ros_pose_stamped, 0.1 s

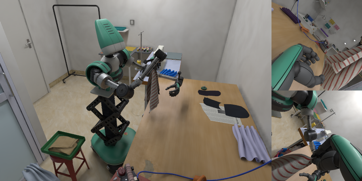R 439 -44 1230, 5 36 -93, -60 76 26, 0, tips 14 41 124, 21 48 125, 4 45 125, -13 47 121, -28 49 110. L 544 69 991, -73 -67 -11, -68 74 0, 41, tips 15 -19 124, 21 -75 125, 4 -75 125, -12 -76 122, -27 -78 110. Base. Camera 703 -1200 1731, -30 81 -51, 94 34 -1
right_pose: {position: {x: 0.4389, y: -0.0441, z: 1.2299}, orientation: {x: -0.305, y: 0.934, z: 0.168, w: 0.081}}
right_gripper: {position: 0.0000}
right_thumb: {thumb_x: 0.0140, thumb_y: 0.0413, thumb_z: 0.1237}
right_index: {index_x: 0.0213, index_y: 0.0479, index_z: 0.1249}
right_middle: {middle_x: 0.0044, middle_y: 0.0453, middle_z: 0.1246}
right_ring: {ring_x: -0.0125, ring_y: 0.0467, ring_z: 0.1214}
right_little: {little_x: -0.0276, little_y: 0.0493, little_z: 0.1097}
left_pose: {position: {x: 0.5442, y: 0.0691, z: 0.9913}, orientation: {x: 0.271, y: -0.694, z: 0.240, w: 0.622}}
left_gripper: {position: 0.0415}
left_thumb: {thumb_x: 0.0146, thumb_y: -0.0187, thumb_z: 0.1244}
left_index: {index_x: 0.0209, index_y: -0.0750, index_z: 0.1252}
left_middle: {middle_x: 0.0042, middle_y: -0.0754, middle_z: 0.1251}
left_ring: {ring_x: -0.0124, ring_y: -0.0758, ring_z: 0.1219}
left_little: {little_x: -0.0274, little_y: -0.0775, little_z: 0.1097}
base: {forward: 0.0000, left: 0.0000, turn_left: 0.000}

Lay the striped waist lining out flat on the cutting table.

right_pose: {position: {x: 0.4317, y: -0.0421, z: 1.2295}, orientation: {x: -0.321, y: 0.928, z: 0.169, w: 0.079}}
right_thumb: {thumb_x: 0.0191, thumb_y: 0.0701, thumb_z: 0.1090}
right_index: {index_x: 0.0188, index_y: 0.0305, index_z: 0.1161}
right_middle: {middle_x: 0.0049, middle_y: 0.0377, middle_z: 0.1206}
right_ring: {ring_x: -0.0125, ring_y: 0.0474, ring_z: 0.1212}
right_little: {little_x: -0.0280, little_y: 0.0501, little_z: 0.1096}
left_pose: {position: {x: 0.5384, y: 0.0682, z: 0.9912}, orientation: {x: 0.260, y: -0.695, z: 0.227, w: 0.630}}
left_gripper: {position: 0.0418}
left_thumb: {thumb_x: 0.0147, thumb_y: -0.0184, thumb_z: 0.1245}
left_index: {index_x: 0.0209, index_y: -0.0749, index_z: 0.1250}
left_middle: {middle_x: 0.0041, middle_y: -0.0749, middle_z: 0.1250}
left_ring: {ring_x: -0.0125, ring_y: -0.0759, ring_z: 0.1218}
left_little: {little_x: -0.0273, little_y: -0.0774, little_z: 0.1097}
base: {forward: -0.0001, left: 0.0000, turn_left: 0.000}
